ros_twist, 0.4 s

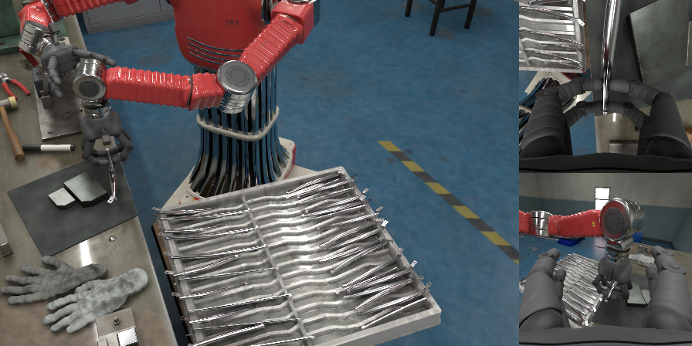R 560 -128 946, 36 93 -7, 93 -35 9, 126, tips 18 -74 147, 18 74 147, -18 74 147, -18 -74 147. L 621 -54 761, 0 0 -100, 69 -72 0, 7, tips 18 12 130, 18 -11 130, -18 -11 131, -18 11 131. Camera 1430 714 1663, -68 -30 -67, -40 91 0

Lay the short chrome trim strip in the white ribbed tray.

right_twist: {linear: {x: 0.000, y: 0.000, z: 0.000}, angular: {x: 0.00, y: 0.00, z: 0.00}}
right_gripper: {position: 0.126}
right_thumb: {thumb_x: 0.000, thumb_y: 0.000, thumb_z: 0.000}
right_index: {index_x: 0.000, index_y: 0.000, index_z: 0.000}
right_middle: {middle_x: 0.000, middle_y: 0.000, middle_z: 0.000}
right_ring: {ring_x: 0.000, ring_y: 0.000, ring_z: 0.000}
left_twist: {linear: {x: -0.003, y: 0.032, z: 0.035}, angular: {x: -0.10, y: -0.11, z: 0.00}}
left_gripper: {position: 0.000}
left_thumb: {thumb_x: 0.000, thumb_y: 0.000, thumb_z: 0.000}
left_index: {index_x: 0.000, index_y: 0.000, index_z: 0.000}
left_middle: {middle_x: 0.000, middle_y: 0.000, middle_z: 0.000}
left_ring: {ring_x: 0.000, ring_y: 0.000, ring_z: 0.000}
